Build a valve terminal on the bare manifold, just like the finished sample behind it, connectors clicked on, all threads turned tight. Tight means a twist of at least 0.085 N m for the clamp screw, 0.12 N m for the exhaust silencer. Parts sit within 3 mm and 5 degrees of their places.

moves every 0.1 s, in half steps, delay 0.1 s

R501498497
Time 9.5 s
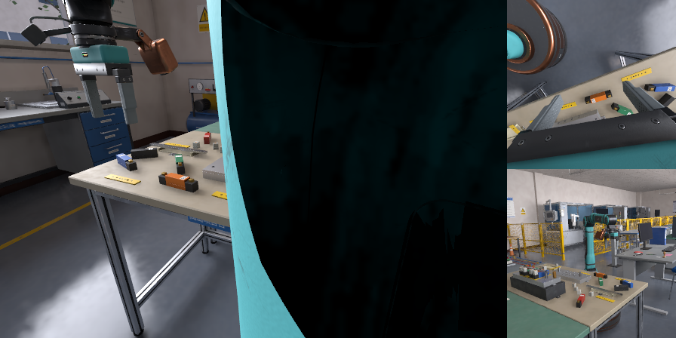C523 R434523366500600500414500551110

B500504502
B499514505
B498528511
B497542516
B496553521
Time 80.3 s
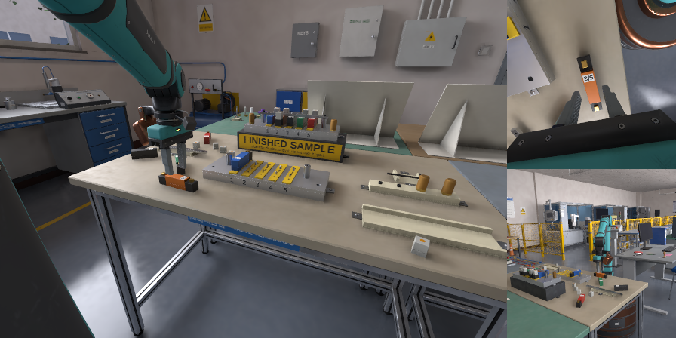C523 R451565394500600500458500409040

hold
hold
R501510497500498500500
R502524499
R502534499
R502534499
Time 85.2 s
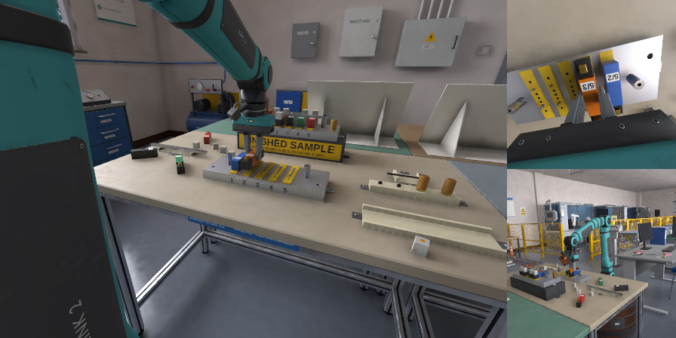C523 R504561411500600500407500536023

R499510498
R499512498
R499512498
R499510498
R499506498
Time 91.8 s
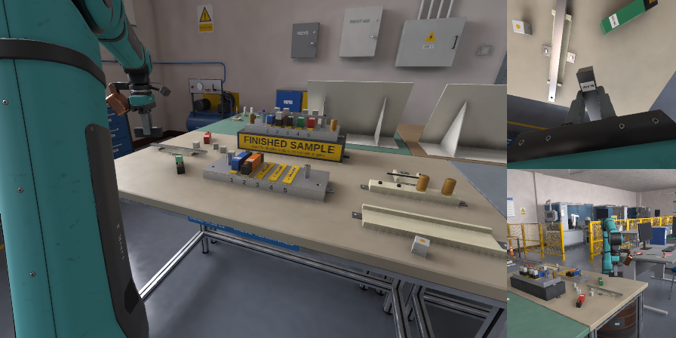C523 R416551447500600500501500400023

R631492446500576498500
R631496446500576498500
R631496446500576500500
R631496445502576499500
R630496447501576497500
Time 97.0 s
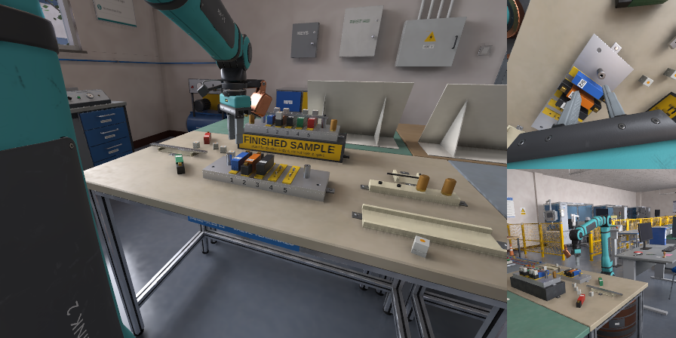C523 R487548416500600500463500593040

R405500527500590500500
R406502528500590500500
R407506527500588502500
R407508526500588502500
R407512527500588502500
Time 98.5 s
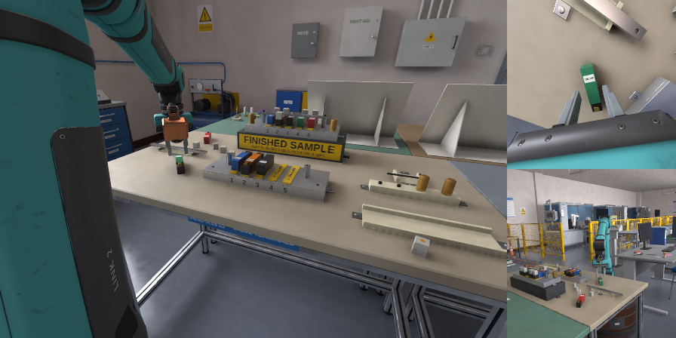C523 R441565430500600500593500536040

R501496498
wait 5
R503510497
R503522497
R503532497
R501532498
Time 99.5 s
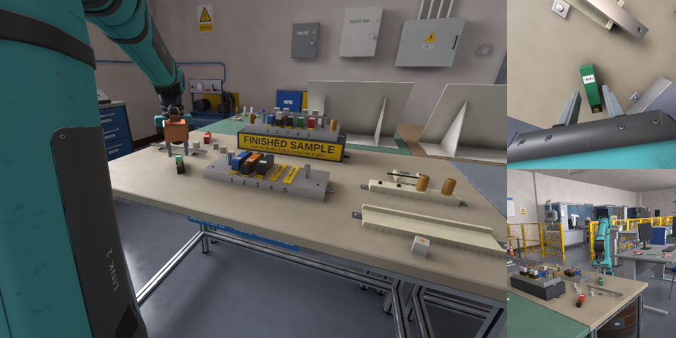C523 R441567430500600500593500537040

R501526498
R501520498
R501512498
R501506498
hold
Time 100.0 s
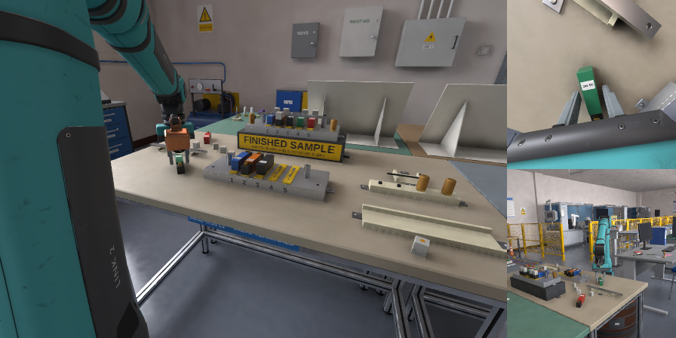C523 R441573430500600500593500537040

R501498498500498500460
hold
hold
hold
R501494498
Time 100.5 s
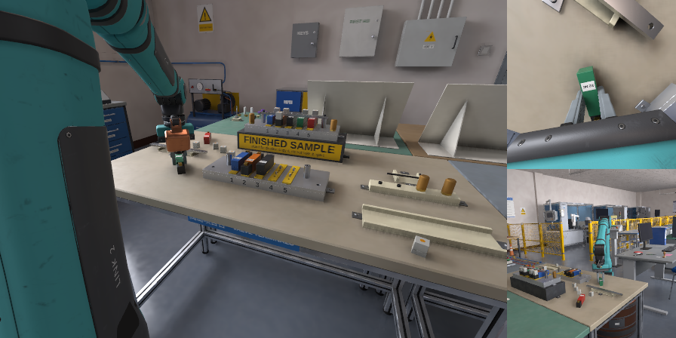C523 R441573430500600500593500537023

R501474498
R501448498
R501416496500496500500
R506398496500490500500
R528404490500472500500
R556422481500452500500
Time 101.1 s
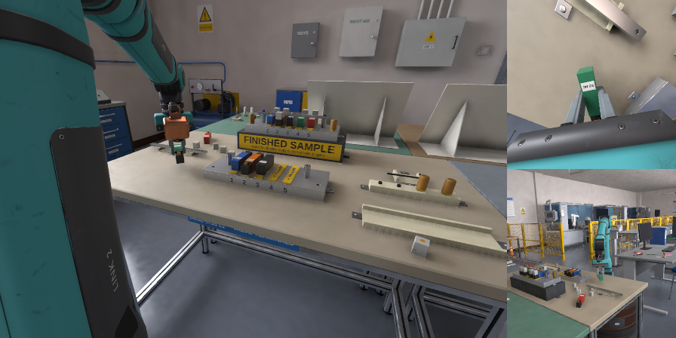C523 R442559430500600500591500541023

R582450473500434500500
R595468468501422498500
R601486465501416498500
R601492464501412499500
R602496465500412500500
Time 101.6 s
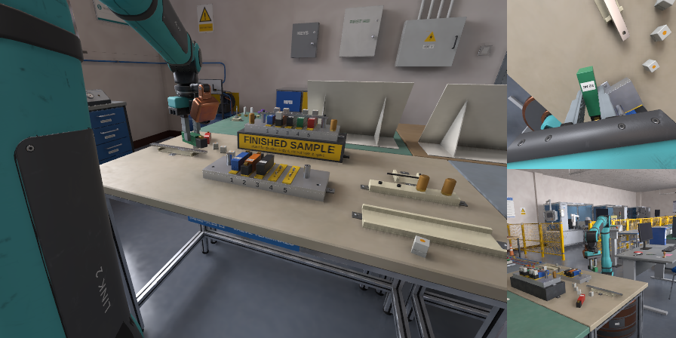C523 R460550424500600500557500582023

R602496465500412500500
R605498465499412498500
R604498464501412498500
R602498465502412498500
R603498465500412498500
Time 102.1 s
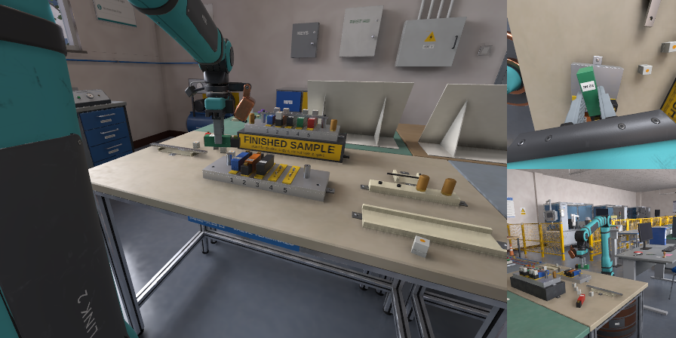C523 R483550417499600500492500600023

R602498465500412498500
R602498466501412498500
R602498465500412500500
R602498465500414500500
R602502466500420500500
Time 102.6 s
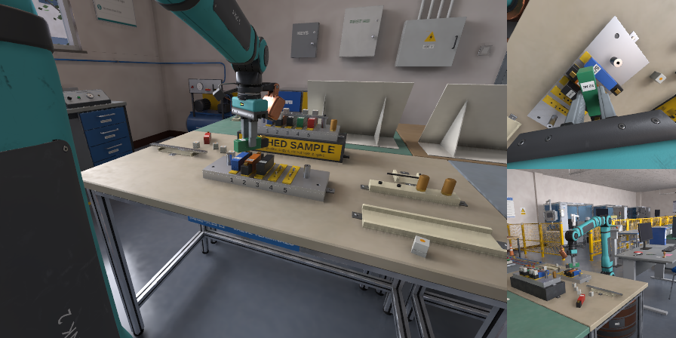C523 R505550409499600500431499572023

R596508466501432499500
R575524474500452497500
R548540483501470497500
R521548493499486498500
R505546496
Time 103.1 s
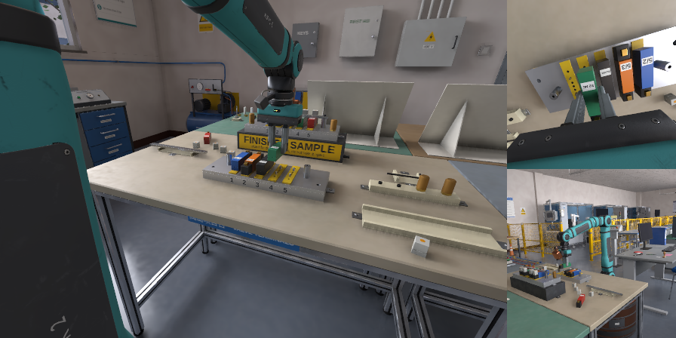C523 R523555404499600500407499537023

R499528498
hold
hold
hold
hold
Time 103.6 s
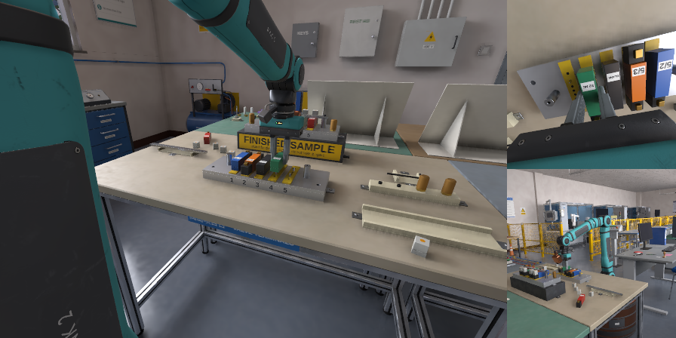C523 R523561404499600500407500537023

hold
hold
R498498501
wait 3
R499500498502498499500
R499502496
R499508496
R499510498
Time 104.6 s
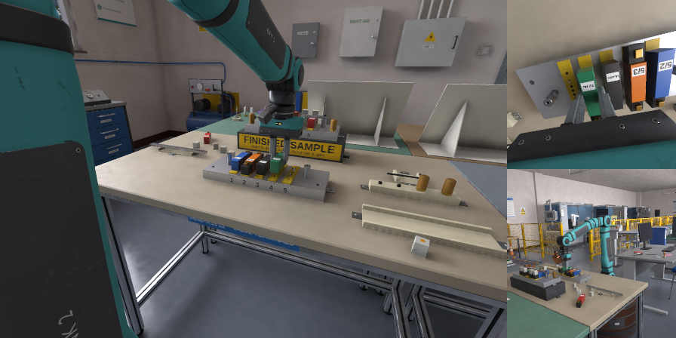C523 R523561404500600500407500536023

R500514500
R499512498
R499510498
hold
R499502498
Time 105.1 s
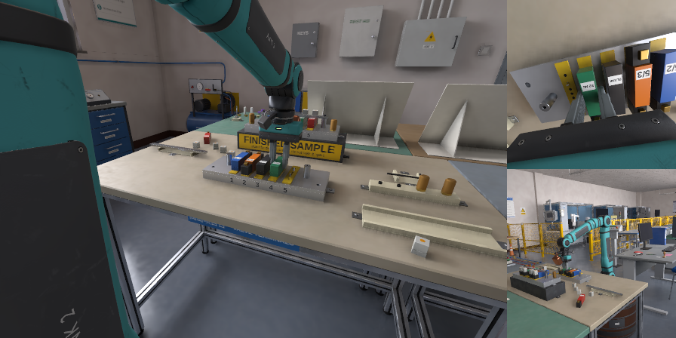C523 R523565404500600501407500536023

hold
hold
R499500498500500500510
R499500498500500500506
hold
hold
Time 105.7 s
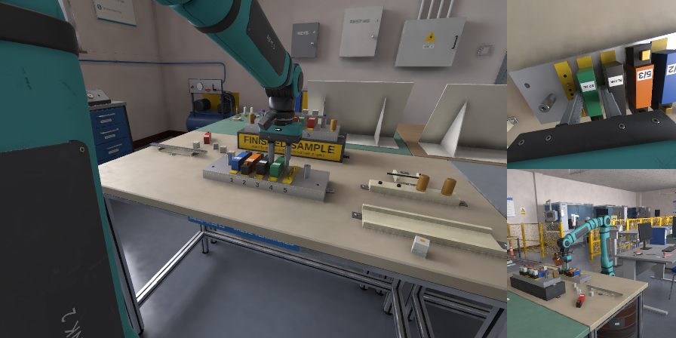C523 R523565404500600500407500536029

R500484500
R500460500
R499434498
R499416498500498500500
R489420511
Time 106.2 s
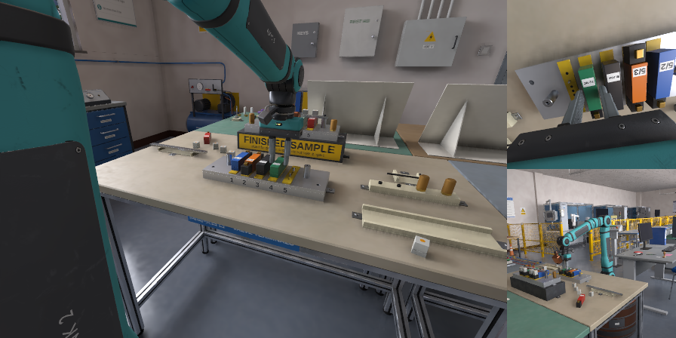C523 R523558404500600500407500536029

R473440536500496500500
R452466565500494500500
R435486590500490500500
R425494605500488500511
R420498612500486500500
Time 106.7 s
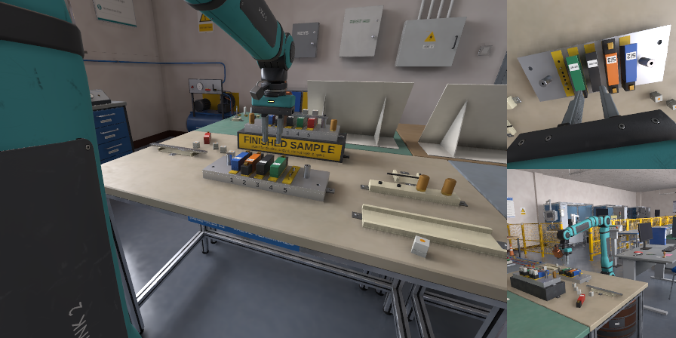C523 R514548416500600500405500531029

R418498614500486500500
R419498613500484500500
R418498613502486501500
R418498612502486501500
R418498612502486502500
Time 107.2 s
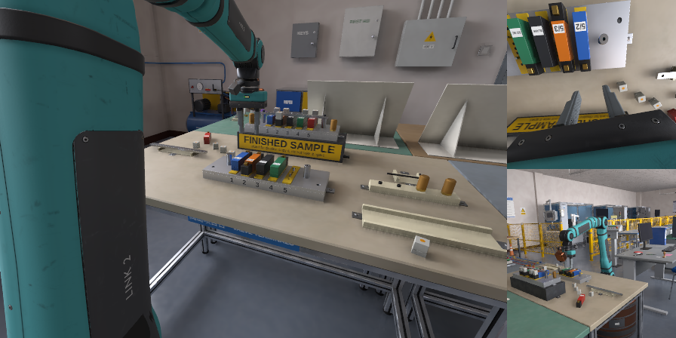C523 R496548442501600500402501520040

R418498612500486500500
R420498613500486502500
R420498613500486502500
R422500613502484502500
R421502611502486500500
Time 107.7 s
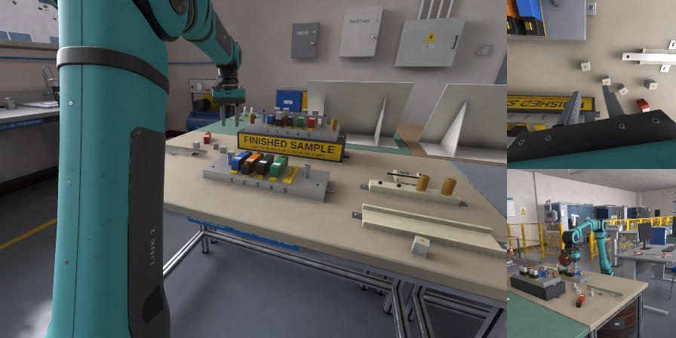C523 R478548467500600500400500509040

R421506611502486500500
R420510611500486502500
R422518609500486502500
R423526609502486502500
R431540597502488500500
